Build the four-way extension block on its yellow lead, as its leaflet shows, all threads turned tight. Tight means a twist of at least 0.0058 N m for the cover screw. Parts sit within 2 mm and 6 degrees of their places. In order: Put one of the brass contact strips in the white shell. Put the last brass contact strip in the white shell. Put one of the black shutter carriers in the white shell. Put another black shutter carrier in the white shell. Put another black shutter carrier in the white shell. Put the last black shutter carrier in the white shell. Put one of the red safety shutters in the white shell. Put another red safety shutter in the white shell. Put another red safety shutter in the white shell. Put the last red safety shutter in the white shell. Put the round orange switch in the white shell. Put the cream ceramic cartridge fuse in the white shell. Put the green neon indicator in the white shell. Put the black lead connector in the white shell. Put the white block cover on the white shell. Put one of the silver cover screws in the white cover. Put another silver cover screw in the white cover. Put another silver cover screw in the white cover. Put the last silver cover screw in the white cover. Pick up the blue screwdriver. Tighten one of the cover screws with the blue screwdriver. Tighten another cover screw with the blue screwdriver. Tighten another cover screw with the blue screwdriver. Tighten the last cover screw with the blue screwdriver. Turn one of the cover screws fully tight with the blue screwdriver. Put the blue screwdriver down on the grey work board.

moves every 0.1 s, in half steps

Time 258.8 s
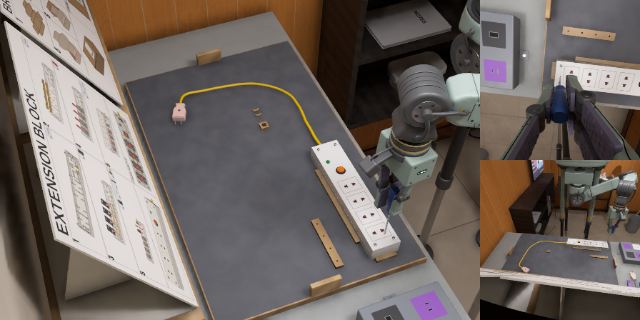C550 R559735423496600496446501584013e650689429

R509496503500384500500e499502498
R511496503500384500500e497502499
R511496503499386498500e497502497
R511496503499384498500e497502497
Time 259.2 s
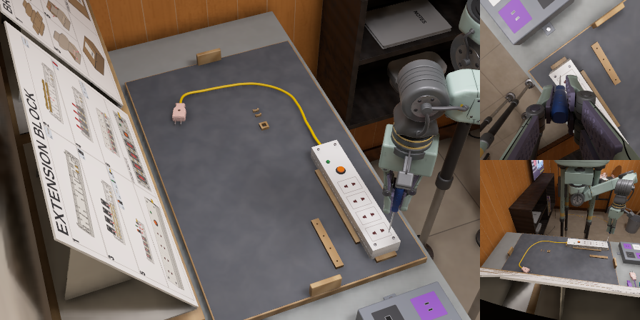C550 R561735424500600495401501517013e650689429

R509498503500384500500e498496501
R510498505500386500500e499504498
R512498504500388500500e501494504
R509500503500398500500e504492505
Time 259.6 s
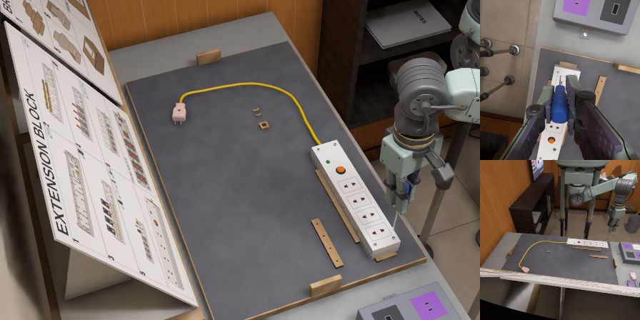C550 R563734424504600496421501439013e650689429

R507506502500422500500e504492505
R504512501500446500500e501508497
R503510501500474500500e501512496
hold
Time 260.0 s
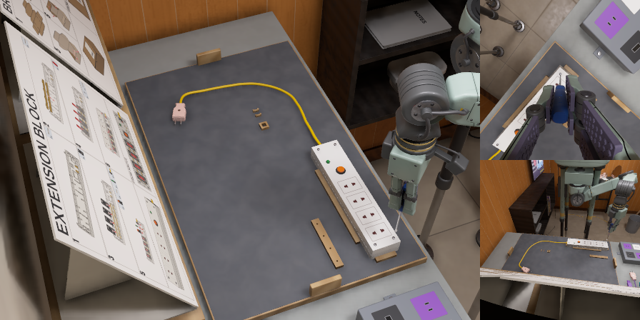C550 R564736425505600498452501412013e650689429

hold
R500500500500500500500
R499502498
R497514499503504501500
R497524499503506503500
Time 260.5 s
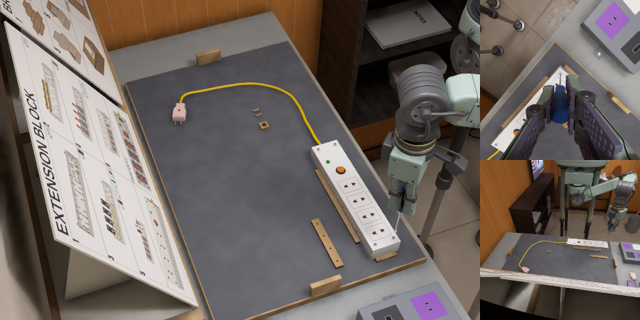C550 R564737425505600499452501412013e650690429

R497526499
R499520498501502502500
R500510500500502500500
hold
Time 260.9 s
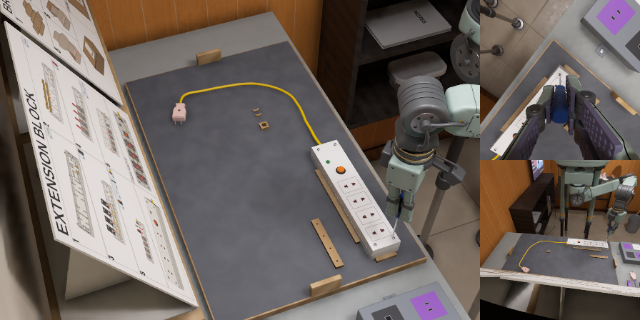C550 R564741424504600500450501414013e651693428

hold
R503502501500500500500
R503502503
R504502505
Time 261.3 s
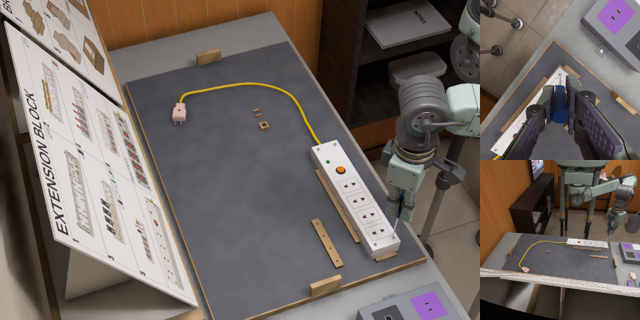C550 R564741425503600499450501414013e652693428

R504502505500506500500
R501502502500528500500
R500502500502556499500
R497502497502586499500e496524489
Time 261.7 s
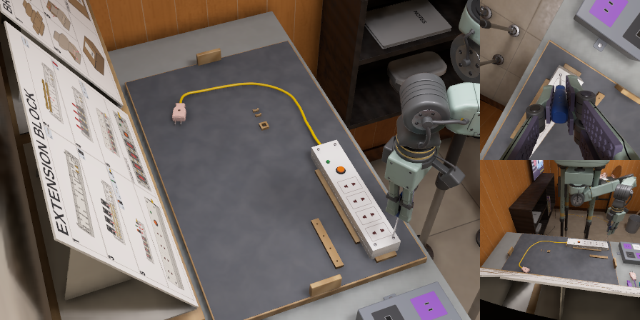C550 R564741425503600498433500426013e652695427

R497504497502608499500e497516492
R497504497500620500500e501508497
R497504499500624500500e506508500
R497504499500624500500e506508500
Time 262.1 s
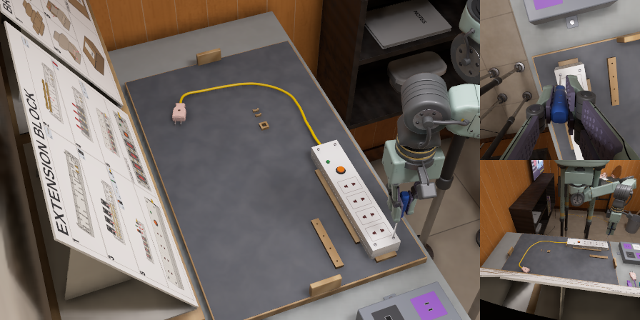C550 R564741425501600497400501498013e652697427

R498504501500622500500e506510500
R498504501500624500500e506510500
R498504501501626502500e506512500
R498504501501626502500e506510500
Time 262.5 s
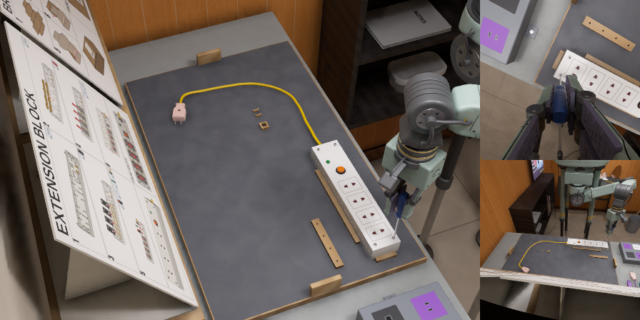C550 R564741425499600497435501576013e653699427

R498504501501622502500e502508499
R499504503500622500500e505500503
R499504503500624500500e502506499
R499504503501624502500e503500501
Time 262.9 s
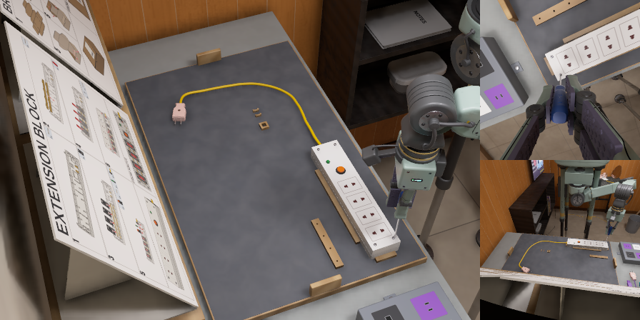C550 R563741425497600499519501598013e653699427

R499504503503622501500e502504499
R501504502501620502500e500502500
R501504502500622500500e498496501
R503504501500622500500e495502497
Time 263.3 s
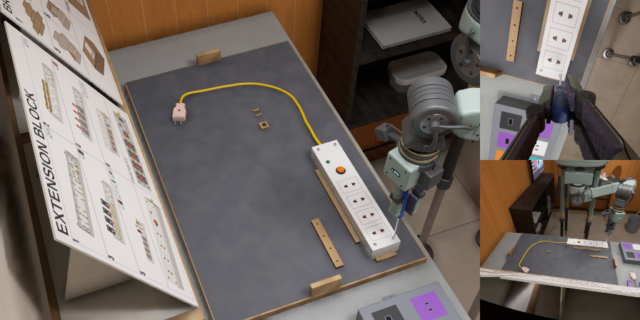C550 R564741425498600502588501548013e653699427

R502504499502622499500e496496499
R502504499502624499500e495500497
R502504499500624500500e496496499
R502504499500624500500e496496499
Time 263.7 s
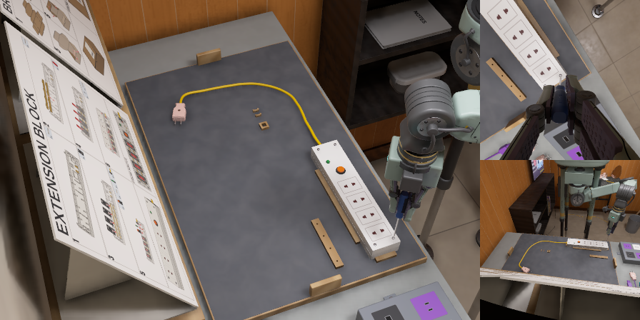C550 R564741425500600503593501464013e652699426

R500504500500624500500e493496498
R499504498500626500500
R499504498500616500500e489534485
R499504498500576500500
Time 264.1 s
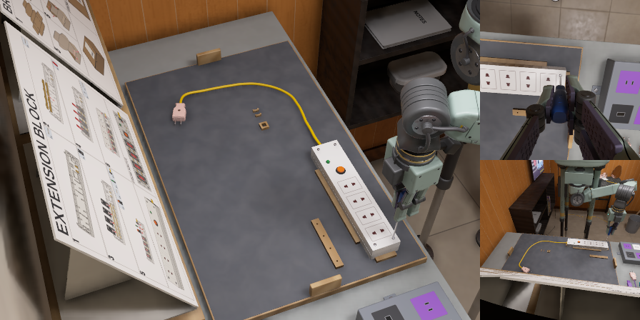C550 R564741425503600502532501405013e650701425

hold
hold
hold
R500498500501492502500
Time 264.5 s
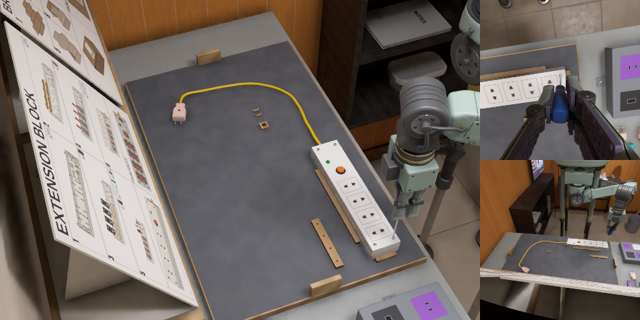C550 R564741425503600501520501402013e650702424

R500494500501478502500
R500492500500446500500
R501494502500414500500
R499498503500392500500e513454521
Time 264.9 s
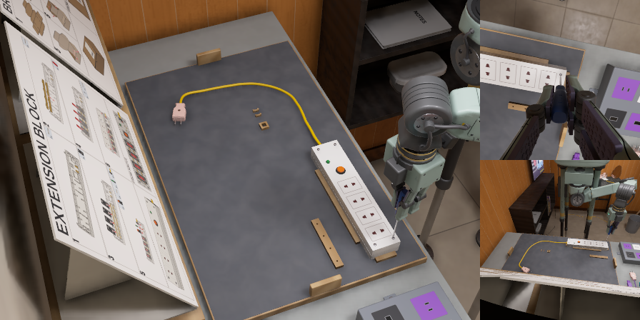C550 R564740425502600502560501420013e651699426

R498500501500378500500
R498498501500374500500
R498500501501374502500e510472518
R498500501501376502500e507492508
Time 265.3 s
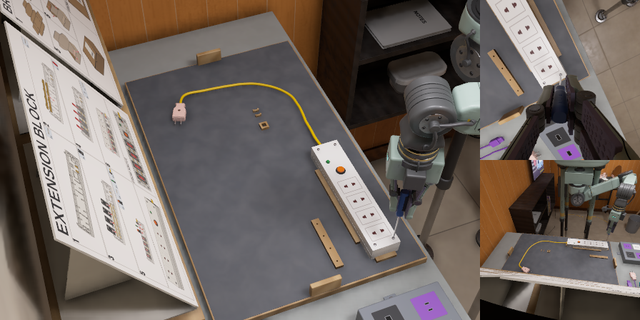C550 R564740425499600503600501497013e654689430

R498500501500374500500e510498505
R500500500500376500500e505500503
R500500500500376500500e505500503
R497500499500376500500e503500501
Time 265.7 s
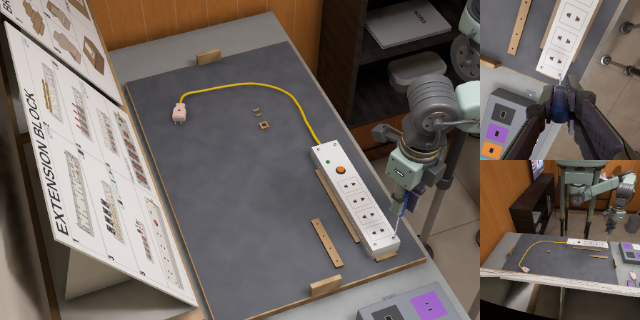C550 R564740425497600501565501576013e655689431

R497500499500376500500e499506498
R497500499500376500500e499506496
R499500498500372500500e498498501
R499500498500374500500e496496499
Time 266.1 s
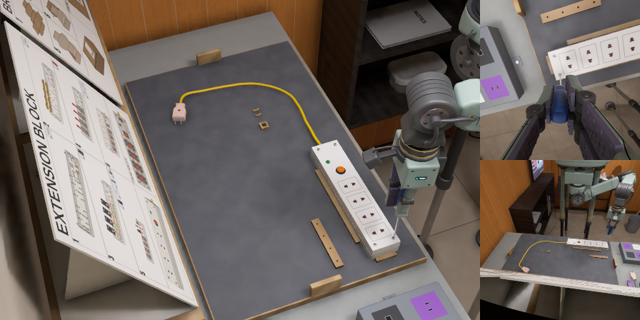C550 R563740425497600499481501598013e655690431

R499500498500374500500e496496499
R499498498500376500500e495498497
R501500497500376500500e494506494
R501500497500376500500e493496498
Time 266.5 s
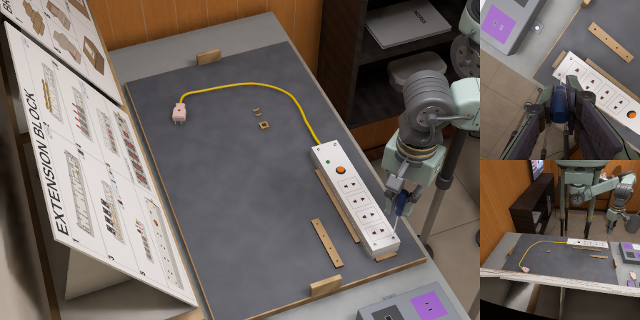C550 R563740425499600497412501547013e654690430

R501500497500378500500e493498498
R502500499500394500500e494494500
R502504499500418500500e496512493
R502504499500450500500e495516491
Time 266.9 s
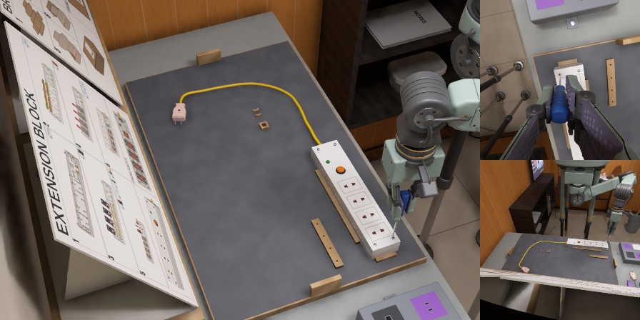C550 R564740424501600497402501479013e653689430

R500506500
R501504502
R503502501
R504502501
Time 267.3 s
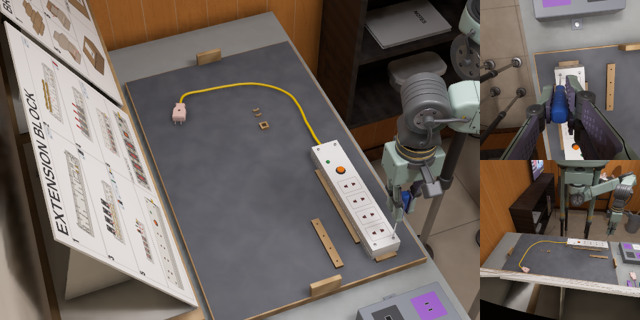C550 R564741424501600497403500476013e653691429

R504502501499506498500
R503502501499536498500
R498502501499572498500e499518492
R496504499501600497500
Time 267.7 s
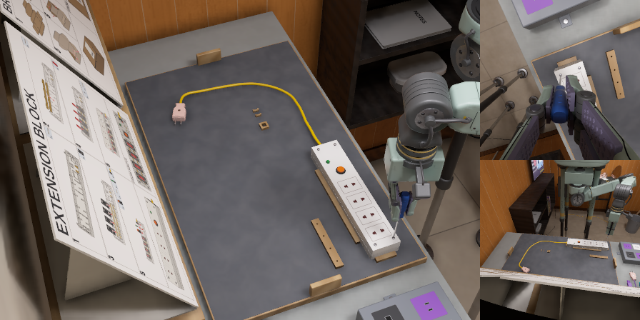C550 R564741425501600496401501510013e653694428

R496504499500616500500
R496504501500622500500e504522494
R498504501501624502500e506516498
R498504501500624500500e507504502
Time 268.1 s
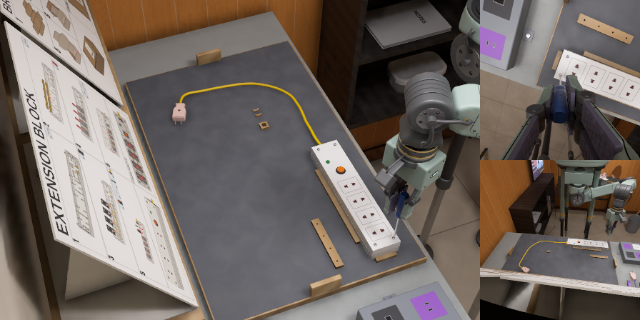C550 R563741425498600497445501583014e653698427

R498504501502626499500e506508500
R498504501502622499500e504504501
R499504503501626502500e501512497
R501504502501624502500e504508499
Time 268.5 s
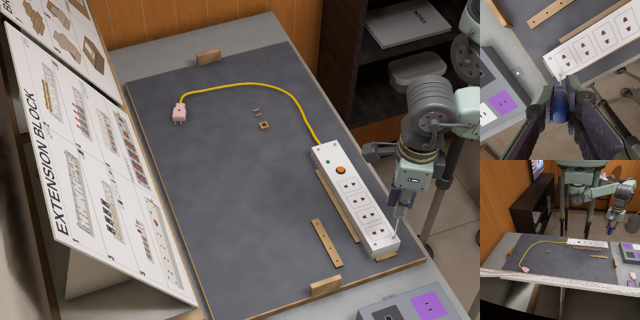C550 R563741425497600500530501595014e653700426

R501504502501626502500e503502501
R501504502502624499500e499504498
R501504502500626500500e498496501
R500504500500626500500e498492501
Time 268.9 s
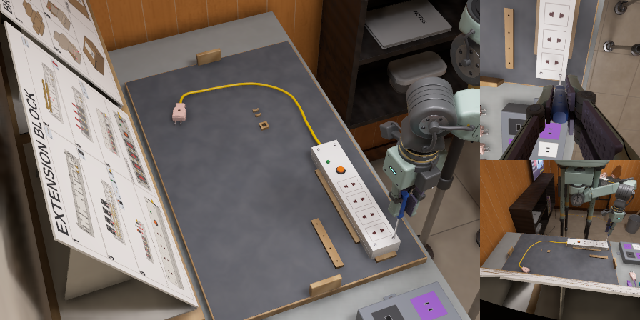C550 R564741425498600502594501535014e653700426

R502504499502622499500e496496499
R502504499500622500500e496492501
R502504499500624500500e495500497
R502504499500626500500e496494499
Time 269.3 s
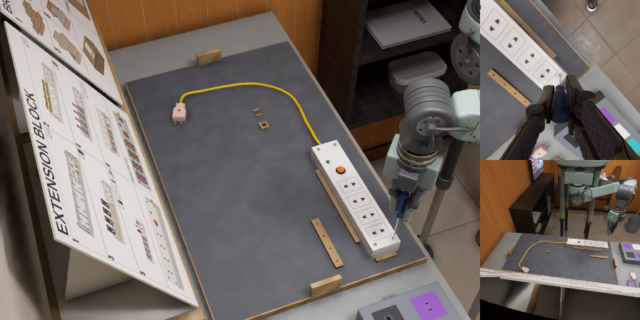C550 R564741425501600503586501450014e652698426

R499504498500624500500e492508494
R499504498500624500500
R499504498500618500500e489530487
R499504498501578502500
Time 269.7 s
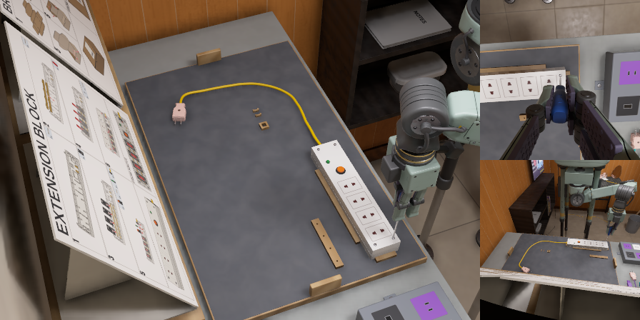C550 R564741425503600501520501402014e650702424

R500504500501530502500e503500501
hold
hold
R498498501500492500500
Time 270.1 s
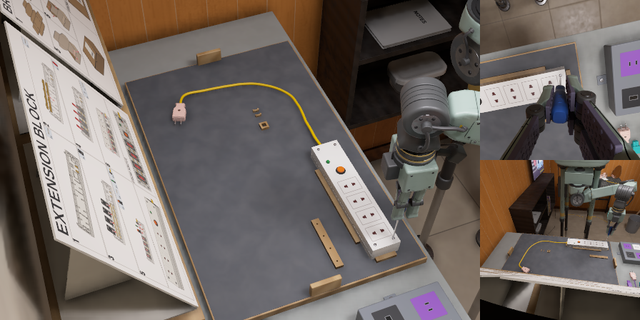C550 R564741425503600501515501401014e650702424

R498494501500478500500
R500492500500446500500
R501494502500412500500
R500498500500390500500e516454522
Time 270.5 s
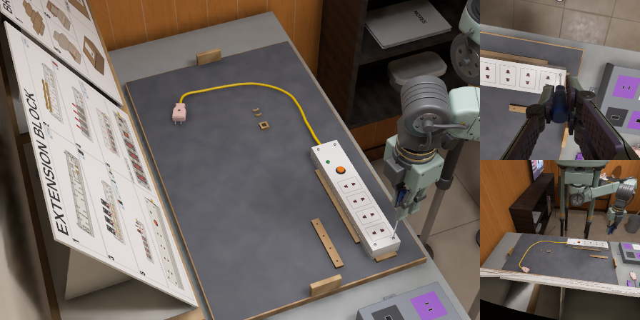C550 R564740425503600502557500418014e651697426

R498500501501382502500
R498500501501376502500e511462522
R499498503500376500500e511478515
R498500501500376500500e508496506
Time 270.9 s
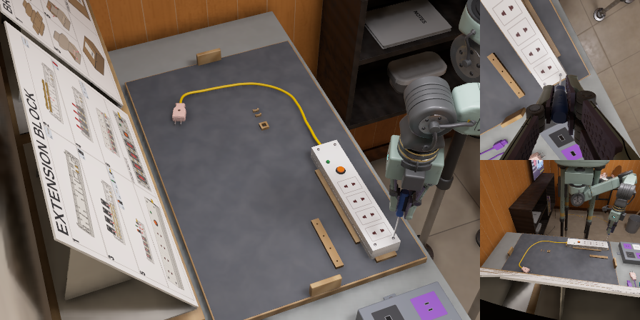C550 R564740426500600503600501492014e653689430

R498500501500374500500e508494506
R497500499500374500500e509500503
R500500500500376500500e504504501
R497500499500378500500e504504501
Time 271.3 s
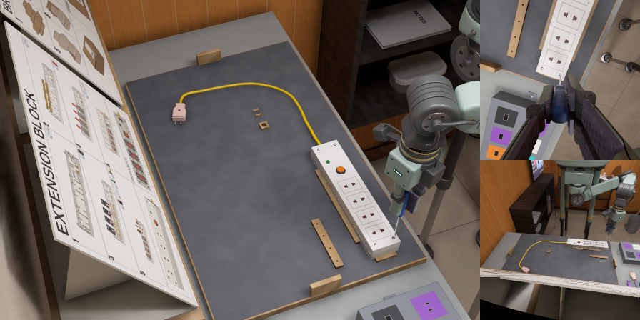C550 R564740425497600502569501573014e655690431

R499500498500374500500e503502501
R499500498500374500500e499506498
R499500498500378500500e501494502
R497500499500376500500e496496499
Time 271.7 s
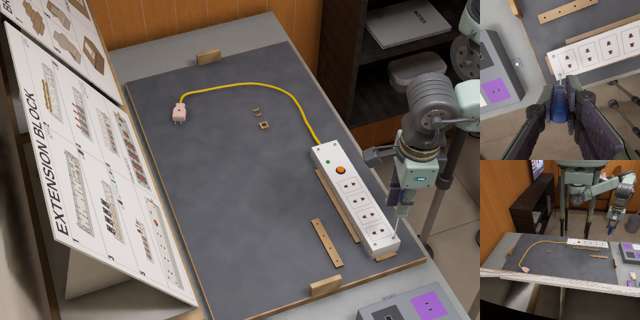C550 R563740425497600499486501599014e655689431

R499500498500374500500e497502497
R499500498500376500500e495500497
R501500497500372500500e492500496
R502500499500374500500e491498497
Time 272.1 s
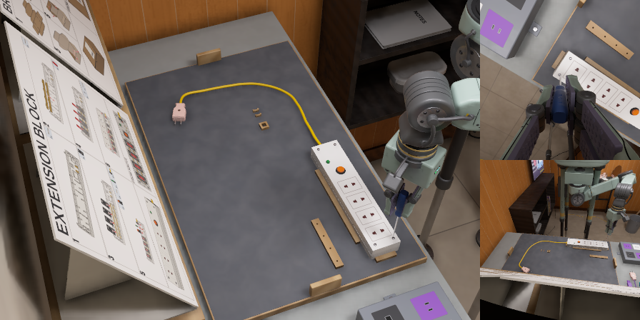C550 R563740425499600497414501551014e654689431

R502500499500378500500e494494500
R502500499499392498500e492500496
R502502499500416500500e491510492
R499504498500452500500
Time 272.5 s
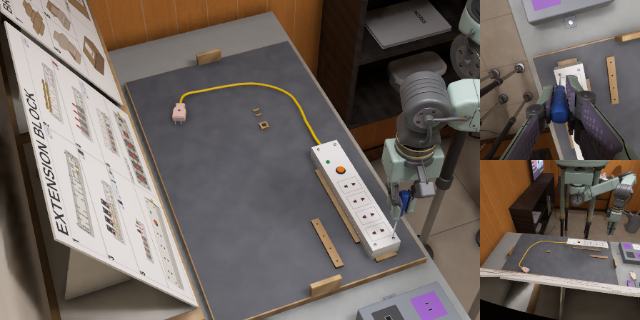C550 R564740424501600497401501484014e653690430

R500506500500480500500
R503504501
R504502501
R504502501
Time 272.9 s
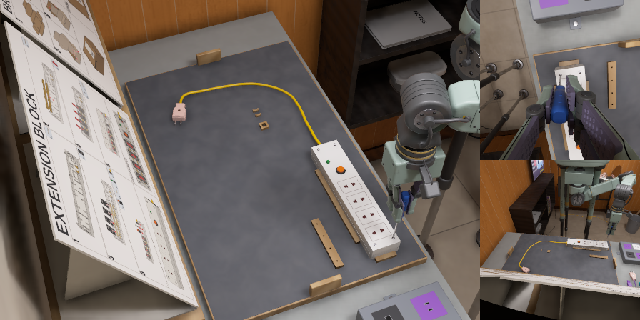C550 R564741424501600497402501480014e653690430

R503502501500506500500
R502502499500530500500
R499502498499562498500
R497502499499592498500e496528487
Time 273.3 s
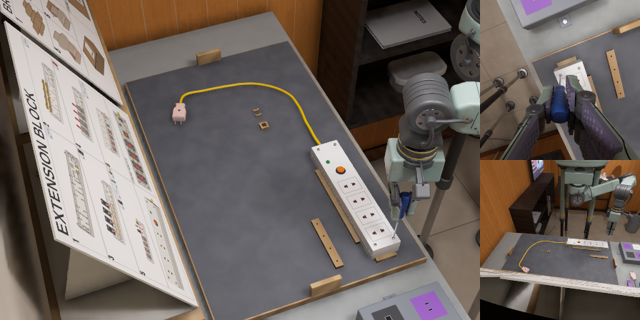C550 R564741424500600496401501511014e653693429

R496504501499612498500
R496504501500620500500e501532489
R496504501502626499500e502522493
R498504501502624499500e504512499
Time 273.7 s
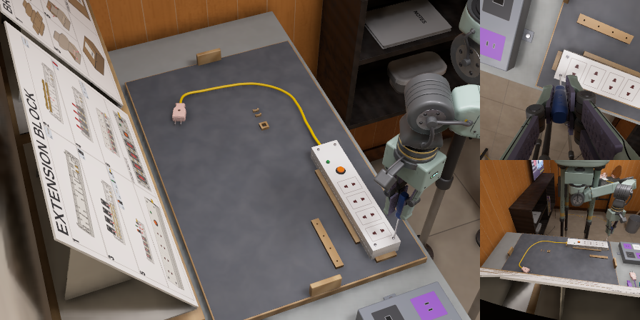C550 R563741425498600497443501582014e653698427

R499504503500624500500e504510499
R499504503501626502500e505502503
R499504503502624499500e503510497
R501504502502626499500e502506499
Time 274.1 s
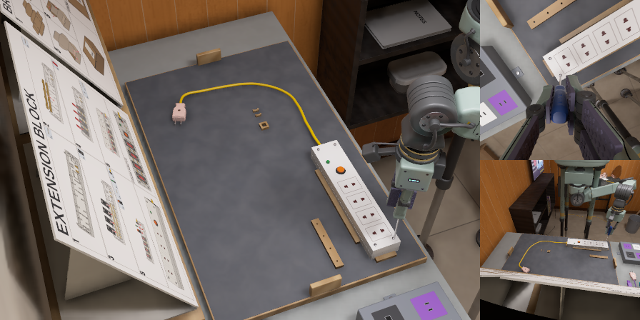C550 R563741425497600500529501596014e653700427

R501504502500626500500e499512496
R501504502502624499500e500498500
R501504502502628499500e501490502
R503504501502624499500e498494501
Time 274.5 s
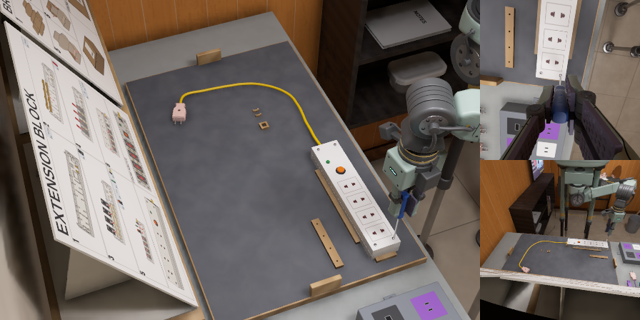C550 R564741425498600502593501537014e653699426

R503504501500626500500e498494501
R502504499500626500500e495502497
R502504499502626499500e493496498
R499504498502624499500e493494498
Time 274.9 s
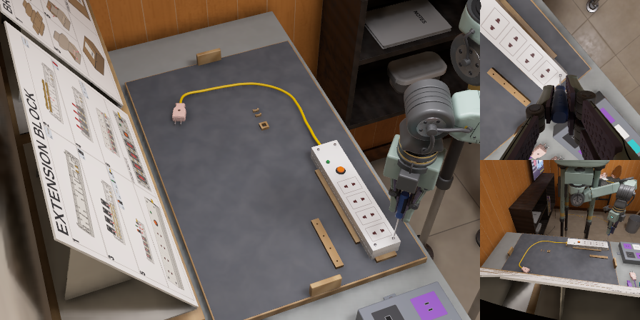C550 R564741425501600503587501450014e652699426

R500504500500626500500e493496498
R500504500500624500500
R499504498500616500500e491534486
R499504498502576499500
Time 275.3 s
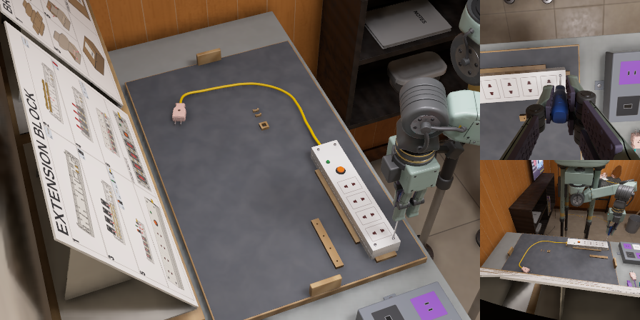C550 R564741425504600501520500402014e650701425

R500504500501528502500
hold
hold
R498498501502492499500
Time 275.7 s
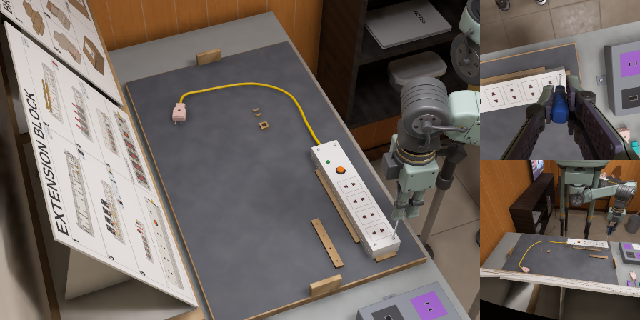C550 R564741425503600501515500401014e650703424

R498494501502478499500
R498492501500446500500
R500494500500414500500
R500498500500392500500e513454521
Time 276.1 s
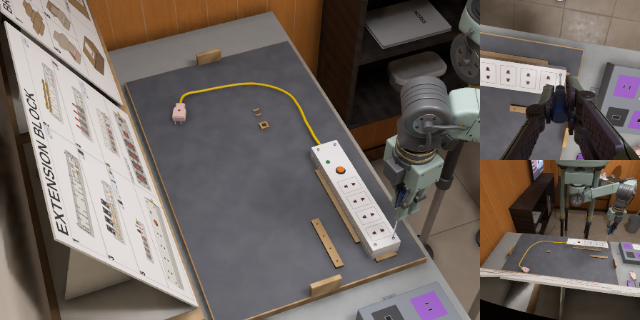C550 R564740425503600503557501418014e651699426

R498500501500378500500
R499500503498374501500
R499500503499374503500e515474518
R498498501501378502500e511496507
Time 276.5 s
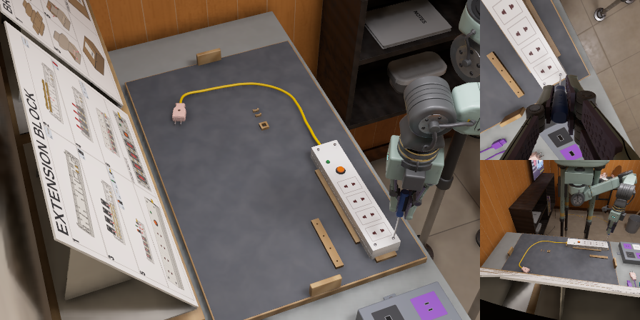C550 R564740426499600503600501493014e654689430

R497500499501376502500e508500504
R497500499500376500500e505502503
R500500500500378500500e503500503
R500500500500378500500e503500501
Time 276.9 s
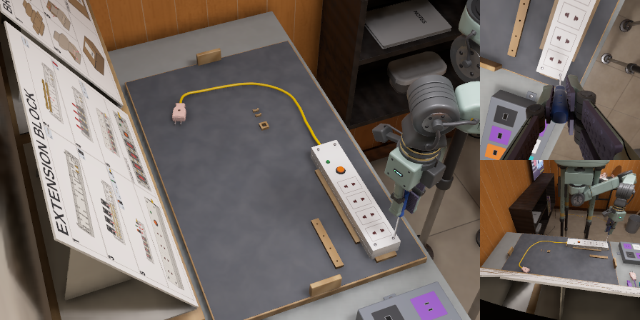C550 R564740425497600501568501573014e655690431

R497500499500376500500e501504497
R497500499500376500500e498496501
R499500498500378500500e499494503
R499500498500374500500e499502498
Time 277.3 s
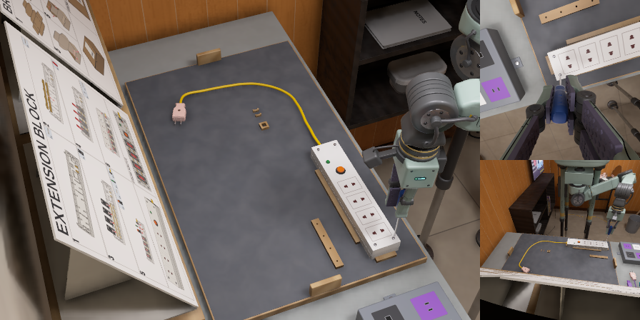C550 R563740425497600498485501599014e655689431

R499500498500376500500e497502497
R499500498500374500500e495500497
R501500497500376500500e493498498
R501500497500374500500e493496498
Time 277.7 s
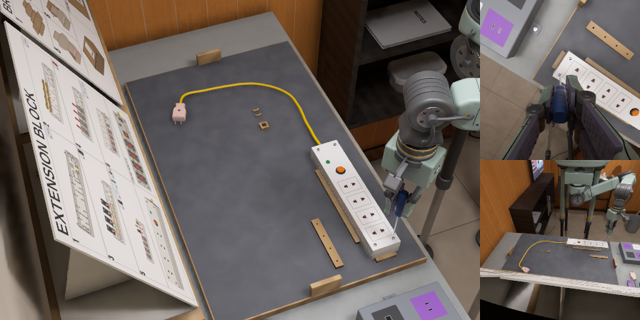C550 R563740425499600497413501550014e654689431

R501500497500378500500e492502494
R502500499500394500500e495500497
R502502499500418500500e496512493
R500504500500452500500
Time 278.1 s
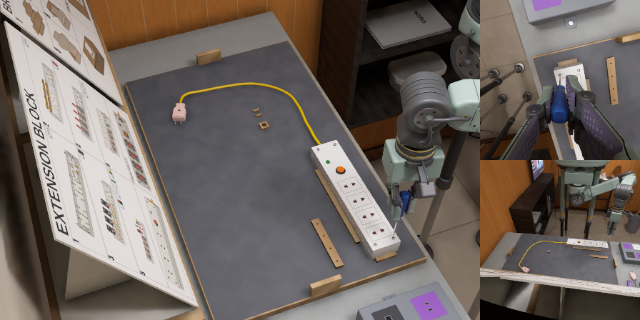C550 R564740424501600497401501483014e653690430

R500506500500482500500e496512493
R503504501
R504502501500500500500
R504502501
